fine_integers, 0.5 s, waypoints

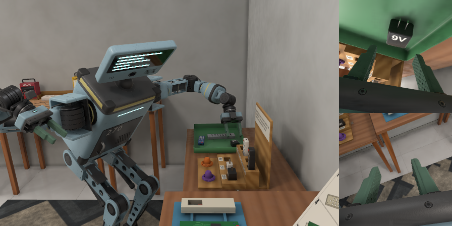R 336 -449 320, 73 32 -60, 40 -92 1, 50. L 518 436 69, 44 -46 -77, 71 71 -2, 59. Base. Camera 1185 -879 643, -62 73 -29, 77 63 -5
33561,-44857,31957,-26041,-5535,-13030,5015,51790,43647,6877,9431,23067,-3637,5889,0,0,0

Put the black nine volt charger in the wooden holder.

33564,-44859,31953,-26042,-5535,-13029,5015,51784,43653,2370,9430,22955,-3569,5889,4,8,0
